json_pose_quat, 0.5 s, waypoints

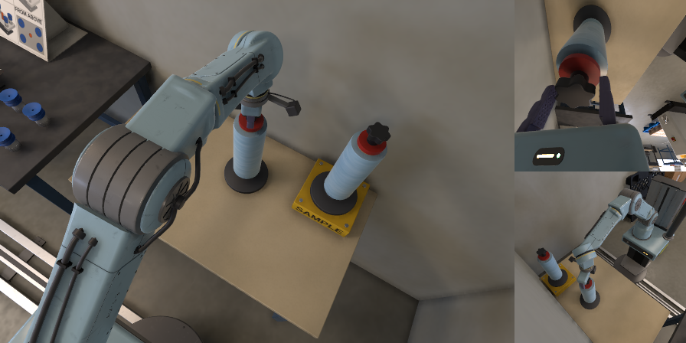R 691 22 1074, 0 -1 -100, -90 -45 0, 65. Camera 304 -171 1648, 43 18 -88, 50 -86 7
{"arm": {"position": [0.691, 0.022, 1.074], "rotation": [0.004, 0.850, -0.527, 0.005], "gripper": 0.065}}

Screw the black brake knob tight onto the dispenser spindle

{"arm": {"position": [0.706, 0.017, 1.074], "rotation": [0.004, 0.954, -0.301, 0.005], "gripper": 0.011}}
